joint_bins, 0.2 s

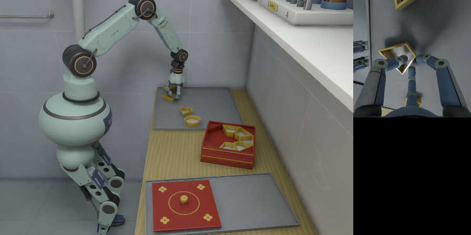R joints -34 47 95 1 37 45, 411 308 36, -8 2 -100, 97 -20 -9, 22, tips 0 -19 146, 17 9 146, -17 9 146. Torso joints 304. Base. Camera 392 -1236 773, 2 87 -50, 100 -1 1

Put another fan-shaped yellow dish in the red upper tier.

128 128 129 128 128 128 40 128 128 128 128 128 128 128 128 128 128 128 128 128
